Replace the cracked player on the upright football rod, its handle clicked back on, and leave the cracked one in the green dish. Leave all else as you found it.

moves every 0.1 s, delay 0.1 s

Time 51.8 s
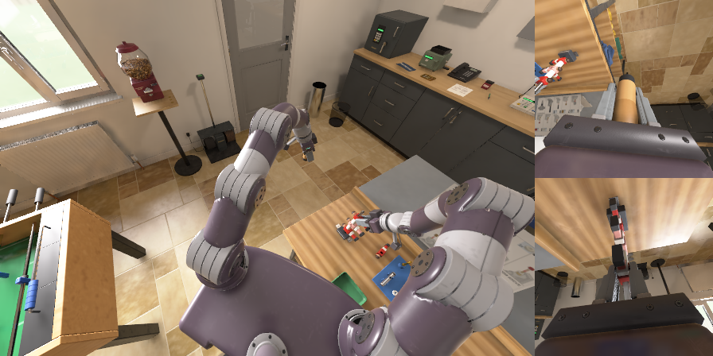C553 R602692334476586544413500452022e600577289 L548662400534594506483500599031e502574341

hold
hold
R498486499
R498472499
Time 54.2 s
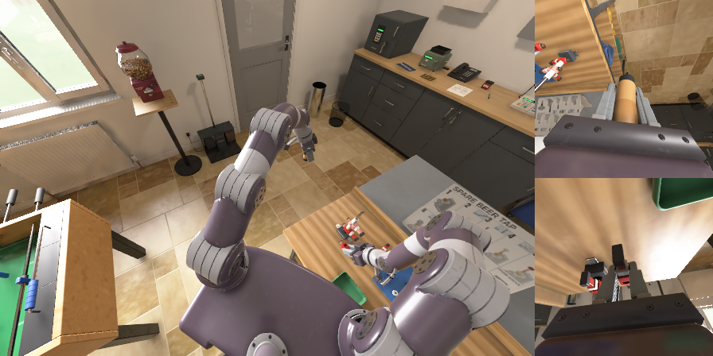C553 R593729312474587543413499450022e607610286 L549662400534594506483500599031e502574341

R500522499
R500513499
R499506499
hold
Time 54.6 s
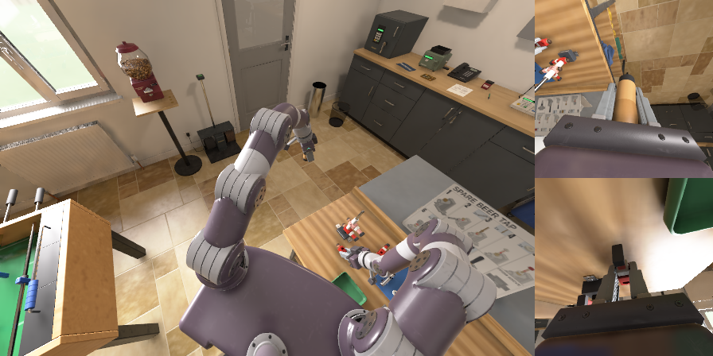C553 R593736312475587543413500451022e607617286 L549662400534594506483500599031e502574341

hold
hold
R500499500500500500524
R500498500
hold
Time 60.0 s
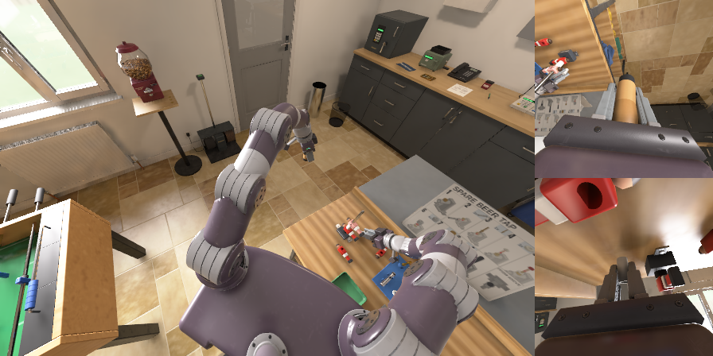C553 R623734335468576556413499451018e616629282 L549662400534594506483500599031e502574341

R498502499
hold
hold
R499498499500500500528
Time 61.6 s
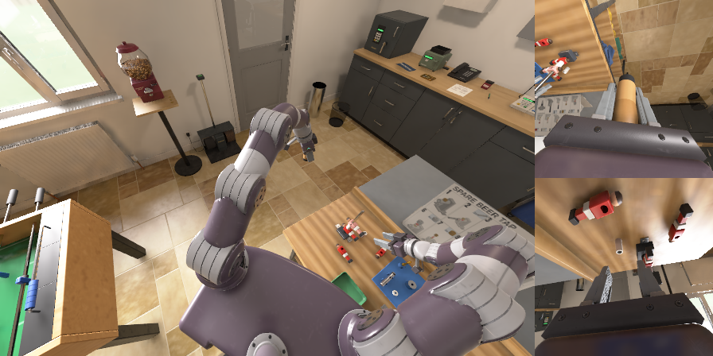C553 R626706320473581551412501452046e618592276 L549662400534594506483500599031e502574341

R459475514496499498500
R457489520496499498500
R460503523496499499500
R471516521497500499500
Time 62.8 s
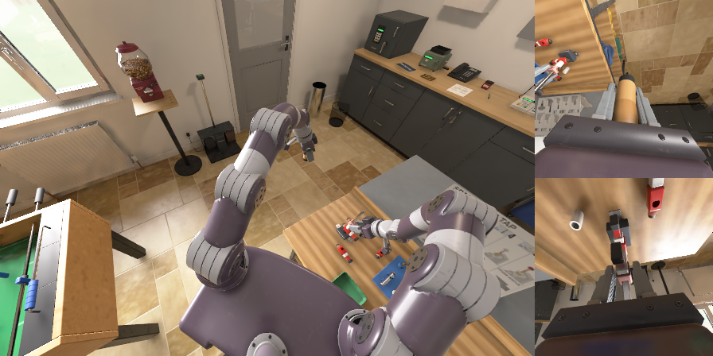C553 R603709335476587544413500451022e603593292 L549662400534594506483500599031e502574341

R499500499
hold
hold
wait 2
R499486499
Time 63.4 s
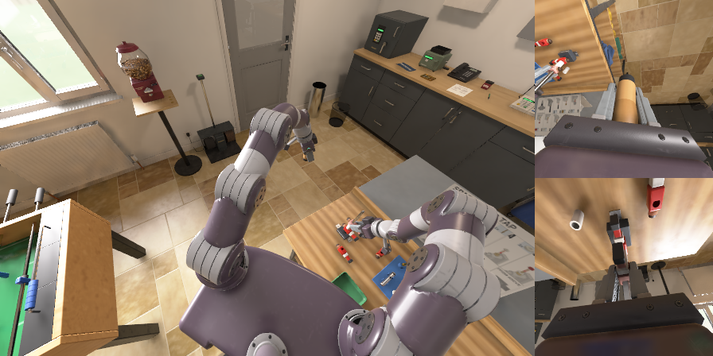C553 R602709335475586544413500451022e603593292 L549662400534594506483500599031e502574341

R499470499
R499458499
R498451499
R499449499
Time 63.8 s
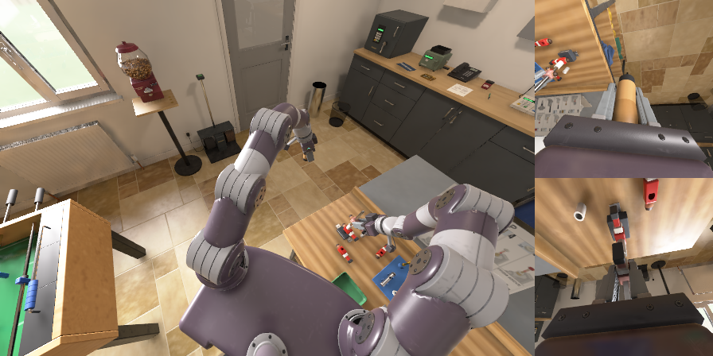C553 R602695334476587544413500451022e600578289 L549662399534594506483500599031e502574341

R499449499
R499452499
R499456498
R497467493500501500500
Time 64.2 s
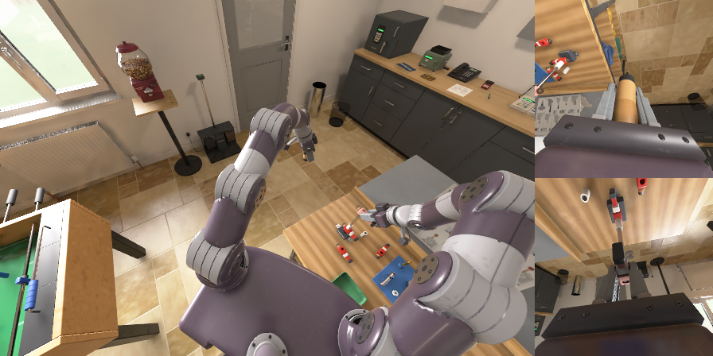C553 R602674334476587544413500451022e594562282 L549662400534594506483500599031e502574341

R495479484500504500500
R491493470500507500500
R488506457500509500500
R487517452500510500500
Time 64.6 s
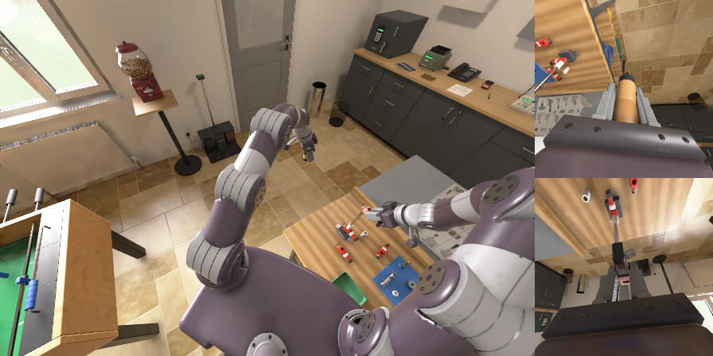C553 R600668325480586546409501458022e591555274 L549662400534594506483500599031e502574341

R487523453499511500500
R487528456499511500500
R488531458499511500500
R489534460500511500500
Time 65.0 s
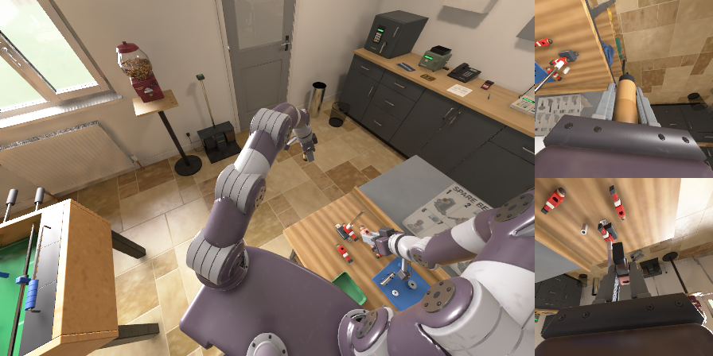C553 R594679306487586549404500474022e594562269 L549662400534594506483500599031e502574341

R489535461500511500500
R490537462499511499500
R491538463499511499500
R491540465499511499500
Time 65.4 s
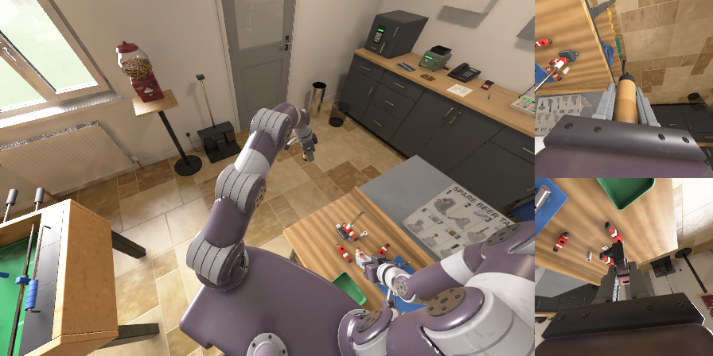C553 R590695289495586550401500490022e601579262 L549662400534594506483500599031e502574341

R491541468499511500500
R492541471499511500500
R493539475499510499500
R495531483499507499500
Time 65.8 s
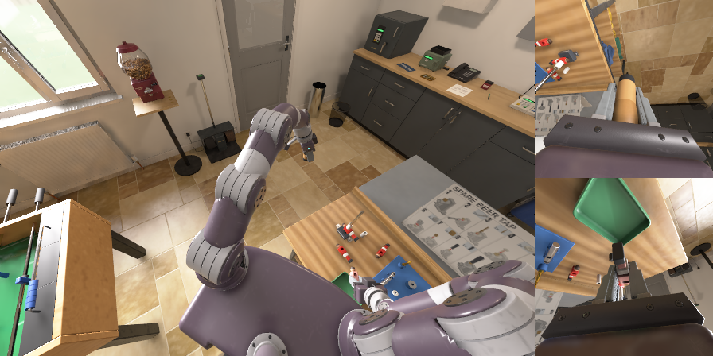C553 R587713276503586550400500506022e607601252 L549662400534594506483500599031e502574341

R497521490500505500500
R498510495
hold
R499499500
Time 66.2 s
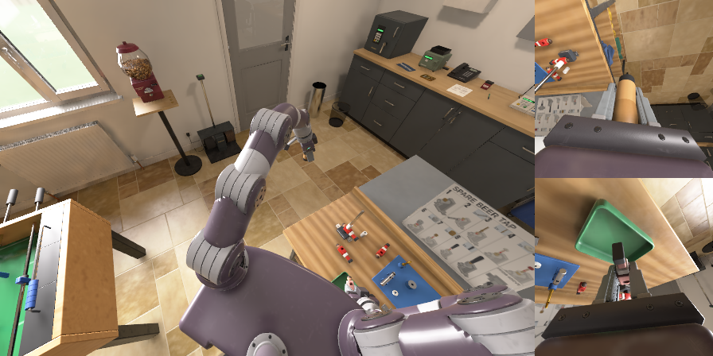C553 R586722272506586550401500513022e608608249 L549662400534594506483500599031e502574341

hold
R500500499
R502508497
R504517495
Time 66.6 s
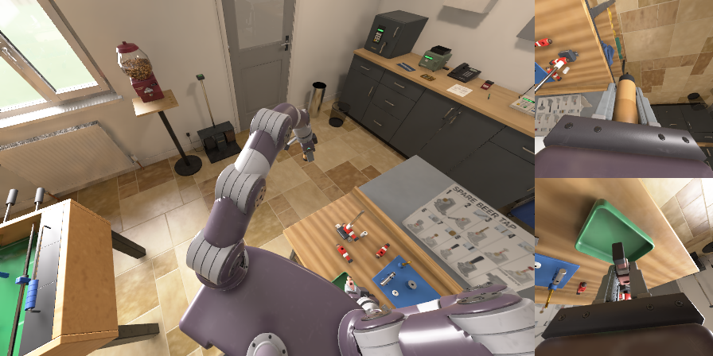C553 R586722272506586550401500512022e608609248 L549662400534594506483500599031e503574341

R503524496
R501527498
R499522499
R498514499
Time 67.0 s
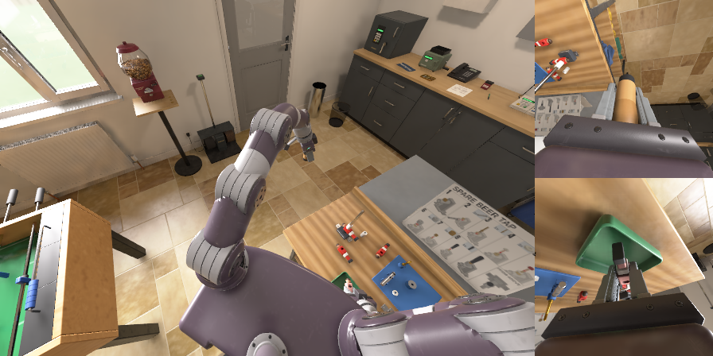C553 R587733272506586550401500512022e608620247 L549662400534594506483500599031e502574341

R498506499
hold
hold
hold
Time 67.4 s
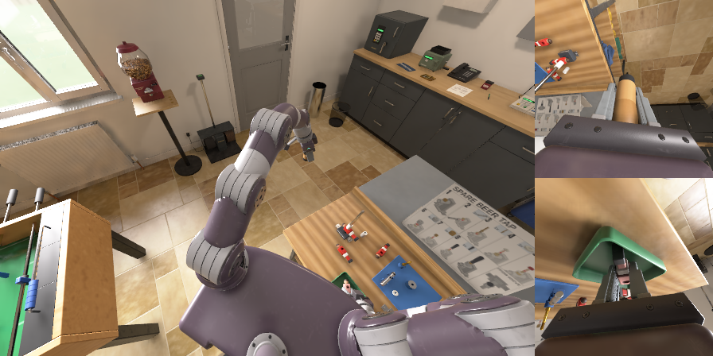C553 R587736271506587550401500512022e608622247 L549662400534594506483500599031e502574341

hold
hold
R500499500
R501499499
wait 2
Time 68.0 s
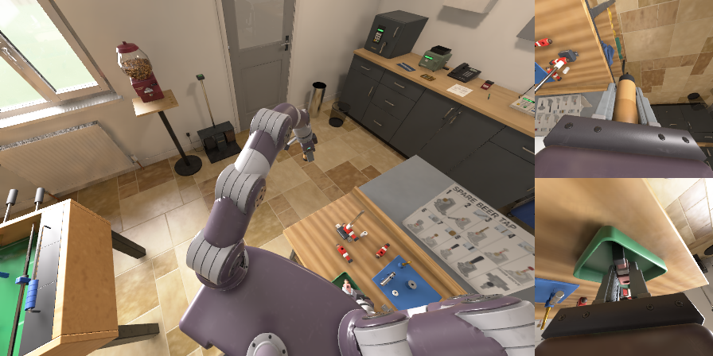C553 R588736271506586550401500512022e608622246 L549662400534594506483500599031e502574341

hold
R499499500500500500514
hold
R499498500
R499496499
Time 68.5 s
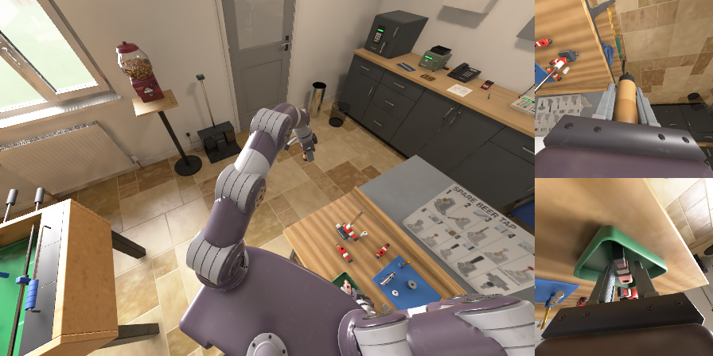C553 R588736271506587550401500512036e608621247 L549662400534594506483500599031e502574341

R499486499
R499476499
R501474501500501500500
R504477504500503500510
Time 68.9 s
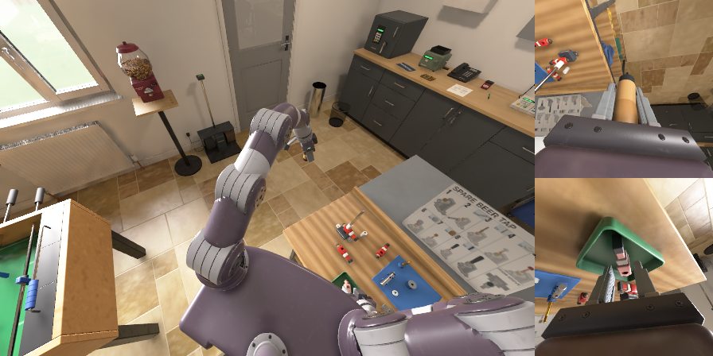C553 R588729271506587550401500513036e608613247 L549662400534594506483500599031e502574341

R515483513501509499500
R526488522502515499500
R532492527502518500500
R535494529502518499500
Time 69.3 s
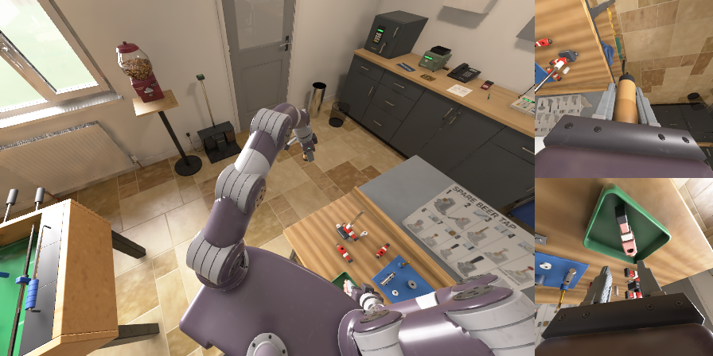C553 R596722278515586549404500529046e606606259 L549662400534594506483500599031e503574341

R536496529502518498500
R535497528502519499500
R535498527502519499500
R535499527502518498500
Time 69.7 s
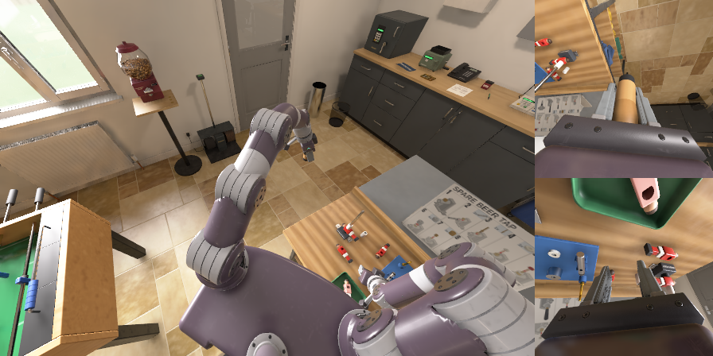C553 R612721291529584545416500554046e602604271 L549662400534594506483500599031e502574341

R535501527501518498500
R532503525501517498500
R524503518501513498500
R515503511500509499500
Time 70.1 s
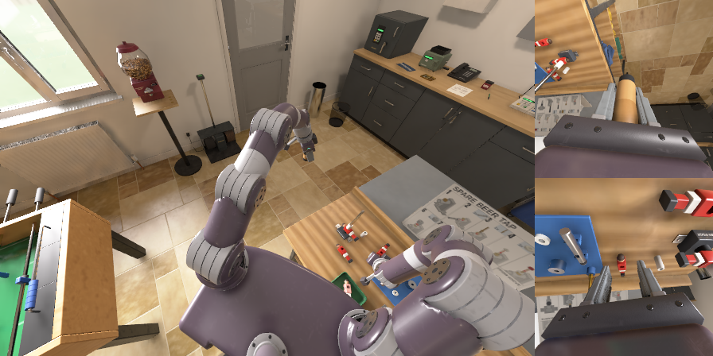C553 R627722303542582538433500574046e600606279 L549662400534594506483500599031e502574341

R507502505500505499500
R503501501
hold
hold
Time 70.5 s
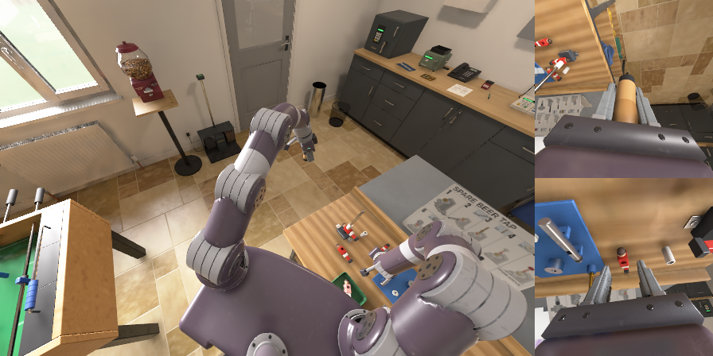C553 R630723305545582535438500578046e600607280 L549662400534594506483500599031e502574341

hold
hold
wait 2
R498499498
hold
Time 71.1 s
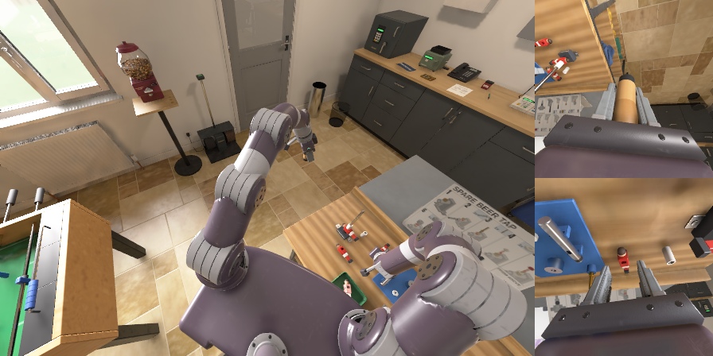C553 R630723305545582535438501578046e599607280 L549662400534594506483500599031e502574341

hold
R500499500
R500500500
R503508503
R507517506
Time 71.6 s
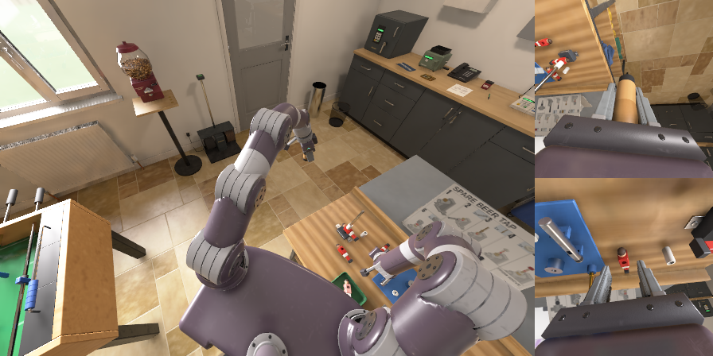C553 R630724305545582535438501578046e600609280 L549662400534594506483500599031e502574341

R511522508
R512522509
R509517507
R505510504
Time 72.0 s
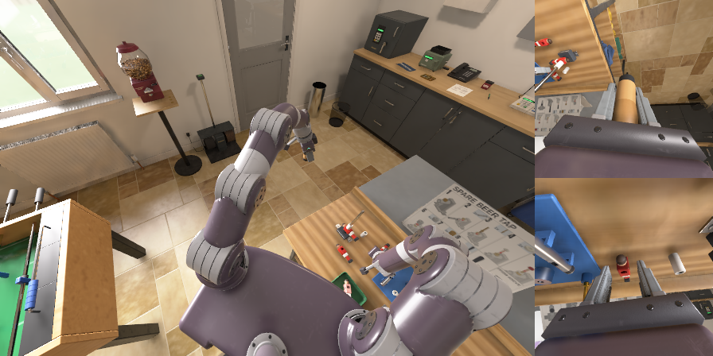C553 R635734309545582535438501578046e601618281 L549662400534594506483500599031e502574341

R503505501501501500500
R501502500501501500460
R500501500500500500460
R500500500500500500468
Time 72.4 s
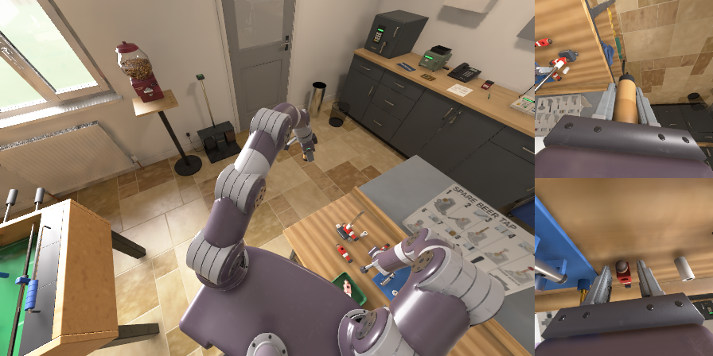C553 R636736310545582535438500579022e602621281 L549662400534594506483500599031e502574341

hold
hold
hold
hold
R499488500
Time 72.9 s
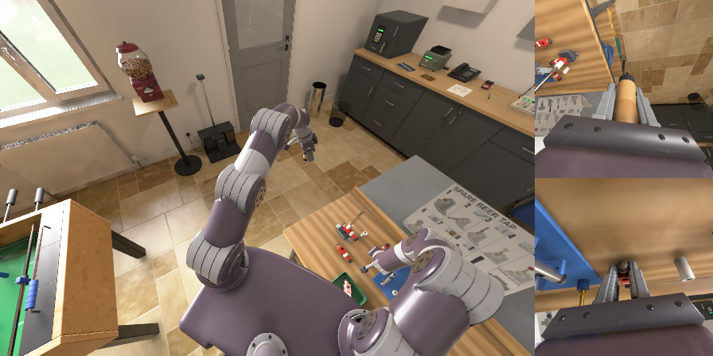C553 R637736310545582535438500579022e602621281 L549662400534594506483500599031e502574341

R499476500500501500500
R498469501500507500500
R496468502500514500500
R494468503499518500500
